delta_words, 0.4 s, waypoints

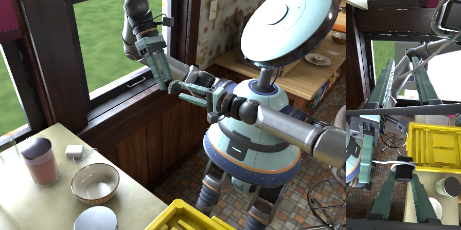R -6 439 709, 39 79 -47, -60 -17 -78, 29. L 44 498 767, -81 9 58, -13 -99 -3, 32. Camera 792, 2 61 79, 100 -3 0

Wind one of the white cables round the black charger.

R left 28 down 4 near 1 tipnear 1 cw 2 tipleft 1 close 29 L right 23 down 31 near 22 tipaway 1 ccw 2 tipright 4
